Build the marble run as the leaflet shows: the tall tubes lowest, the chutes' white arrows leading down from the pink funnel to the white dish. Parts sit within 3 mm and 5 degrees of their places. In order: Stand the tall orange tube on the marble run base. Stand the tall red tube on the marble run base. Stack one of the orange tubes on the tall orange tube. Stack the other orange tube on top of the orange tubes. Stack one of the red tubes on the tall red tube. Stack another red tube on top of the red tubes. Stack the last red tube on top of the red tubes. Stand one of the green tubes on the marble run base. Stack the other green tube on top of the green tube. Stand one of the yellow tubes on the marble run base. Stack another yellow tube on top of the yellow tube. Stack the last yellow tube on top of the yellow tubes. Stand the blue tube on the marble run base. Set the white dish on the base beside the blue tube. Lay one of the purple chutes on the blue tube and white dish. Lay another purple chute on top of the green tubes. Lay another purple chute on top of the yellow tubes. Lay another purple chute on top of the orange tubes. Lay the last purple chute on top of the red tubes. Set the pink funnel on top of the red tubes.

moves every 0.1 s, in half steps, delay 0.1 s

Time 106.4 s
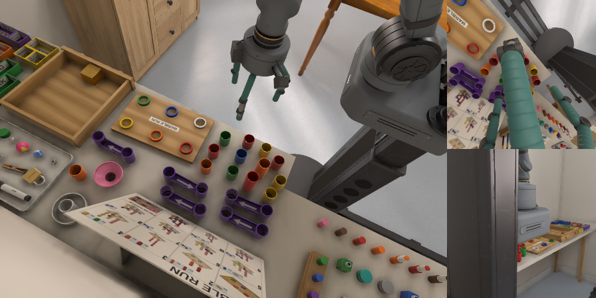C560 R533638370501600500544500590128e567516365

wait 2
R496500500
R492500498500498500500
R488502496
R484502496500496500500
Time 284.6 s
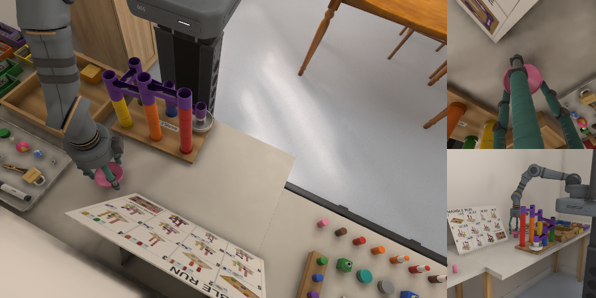C560 R435685332500600500461500408077e435563365

R517426508
R529412513
R535404517
R538404519
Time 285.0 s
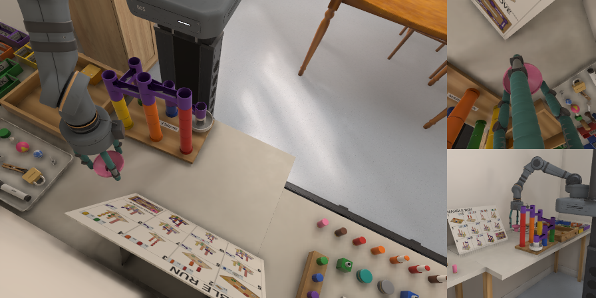C560 R439668334500600499461499408077e437551371

R540406520
R544404520
R546406520e520446546
R546408520502502500500e518452548
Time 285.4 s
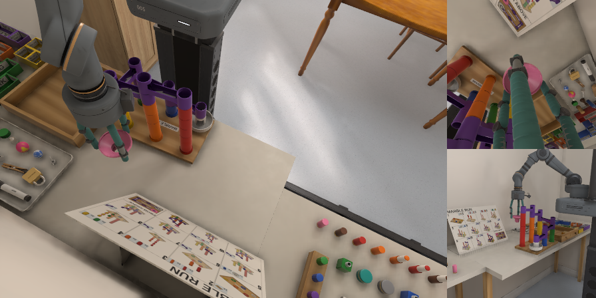C560 R448647338500600499461499408077e441535380

R548410524
R552410525
R556414527
R560416529
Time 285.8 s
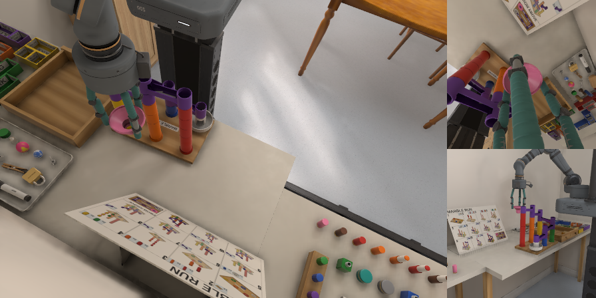C560 R459627343500600499460499408077e445524391

R565424534502502498500
R573432539
R579442543
R582454545502500500500
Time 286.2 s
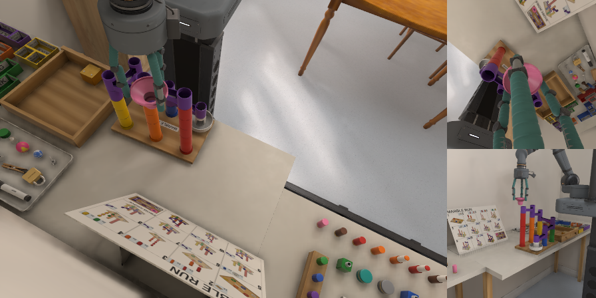C560 R473611351500600499459499409077e449517400

R575476541
R561496534
R536518521
R515532509
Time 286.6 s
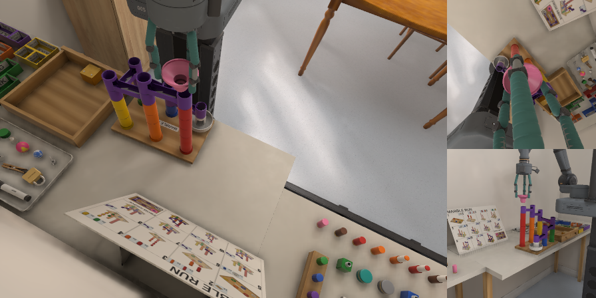C560 R488607359499600500459499409077e454515404

R504524502
hold
hold
hold
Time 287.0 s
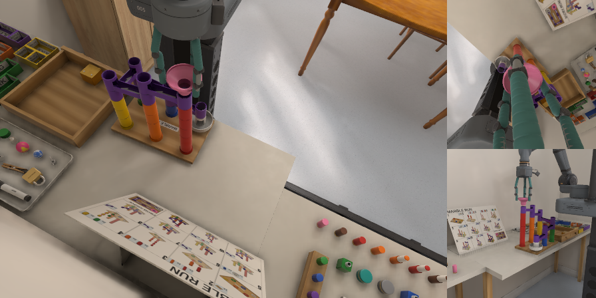C560 R489611359500600500459500409077e456516403

R500504498
R498510496
R498512496
R500510500
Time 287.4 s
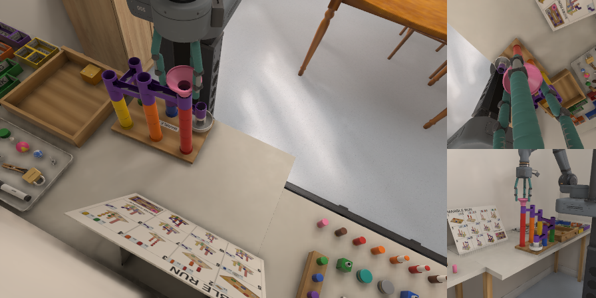C560 R489612359500600500459500409077e456516402

R500510500
R500512500
R500510500
R500506500
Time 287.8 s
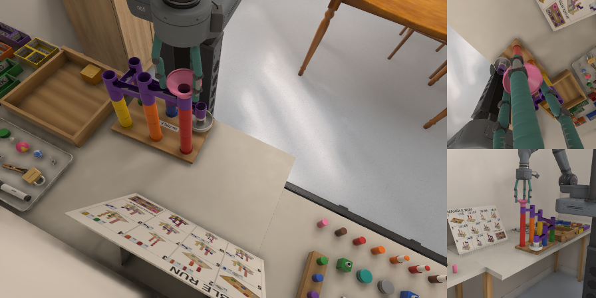C560 R489615359500600500459500409077e456516402

hold
hold
R500502500500500500518
hold
hold
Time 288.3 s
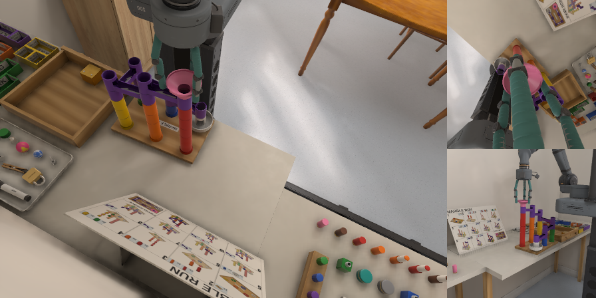C560 R489615359500600500459500409086e457517402

hold
hold
hold
R500494500
R500474500
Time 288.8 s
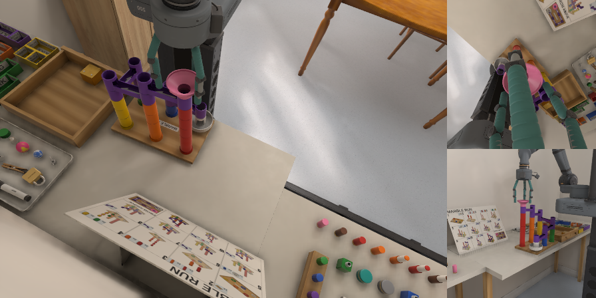C560 R489615359500600500459500409095e456516402

R502454498
R502442496
R509438489
R522444474
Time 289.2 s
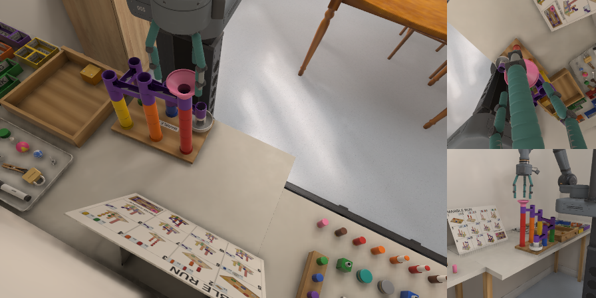C560 R489606359500600500459500409095e455515404

R536458457
R549474440
R554488433
R552496436
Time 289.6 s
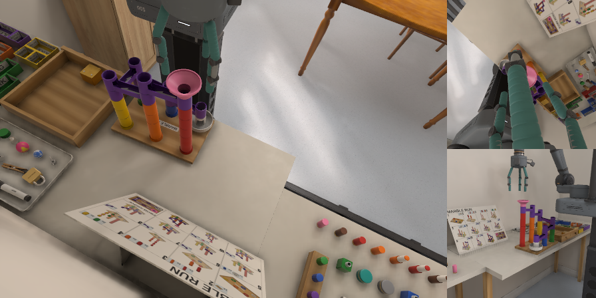C560 R498596348500600500459500409095e464517393

R540500451e540526453
R522500474
hold
R498500500
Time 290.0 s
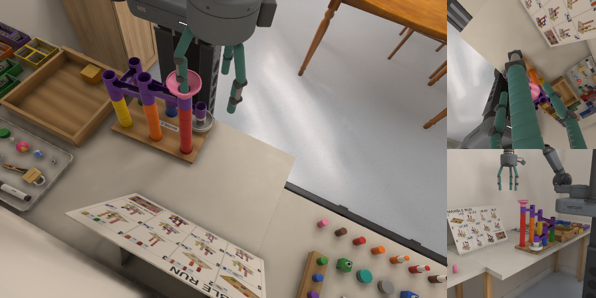C560 R505596340499600501459501409095e470521386

hold
hold
hold
hold
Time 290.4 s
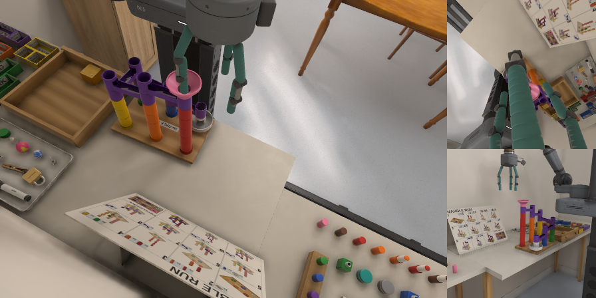C560 R505596339500600500459500409095e469521387

hold
hold
hold
hold
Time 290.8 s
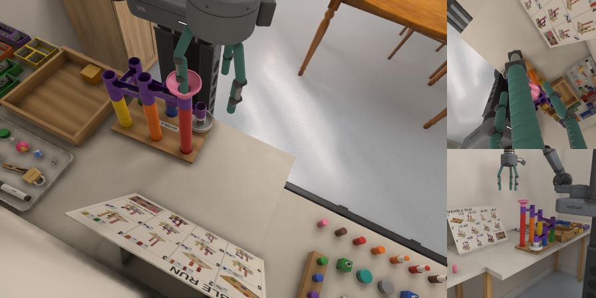C560 R505596340500600500459500409095e469521387

hold
hold
hold
hold
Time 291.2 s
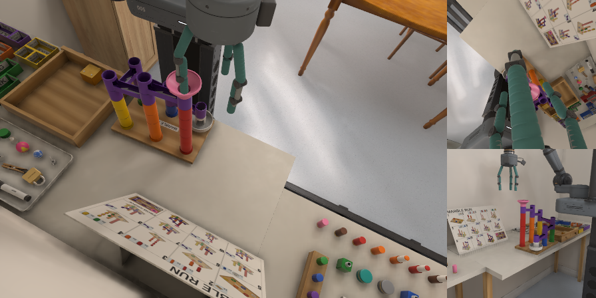C560 R505596340500600500459500409096e469521387

done
